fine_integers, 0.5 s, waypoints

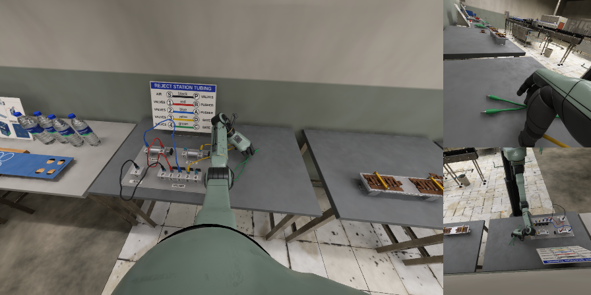R 652 -313 54, 15 -38 -91, -90 -43 3, 56, tips -16 2 140, 20 102 150, 8 52 90, -14 49 80. Base. Head -15 48. Camera 104 0 738, 65 -18 -74, -26 -97 1
65226,-31305,5379,24134,-15135,4950,5602,-1605,178,14049,1974,10176,15004,825,5203,8978,-1377,4870,7992,0,0,0,-2581,8361

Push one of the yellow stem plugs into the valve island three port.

65306,-32237,5002,24158,-15211,4876,4666,4808,3175,14699,1974,10676,15004,827,5200,8976,-1375,4873,7917,-4,0,38,-2578,8362
